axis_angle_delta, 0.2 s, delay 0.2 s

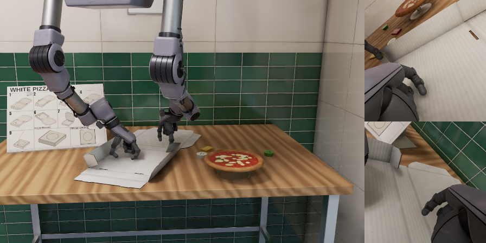R 283 -78 52, 0 0 -100, 67 75 0, 48, tips 15 4 124, 24 90 125, 5 44 74, -11 40 66, -27 37 59. L 137 47 6, -4 8 -100, -32 94 9, 34, tips 16 -13 112, 24 -80 112, 5 -44 74, -11 -40 67, -27 -37 60. Base. Camera -1080 -637 506, 91 33 -24, 34 -94 0

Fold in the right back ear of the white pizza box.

right position: -1.2 -1.6 -0.8; rotation: 0.87 0.49 -0.05 0.2; gripper: 4.9; thumb: 0.1 -0.2 0.0; index: 0.0 0.0 0.0; middle: 0.0 0.0 0.0; ring: 0.0 0.0 0.0; little: 0.0 0.0 0.0
left position: -0.6 0.9 -1.5; rotation: 0.98 0.11 -0.18 2.9; gripper: 3.5; thumb: 0.0 0.0 0.0; index: 0.0 -0.2 0.6; middle: 0.0 0.0 0.0; ring: 0.0 0.0 0.0; little: 0.0 0.0 0.0
base: 0.0 0.0 0.0
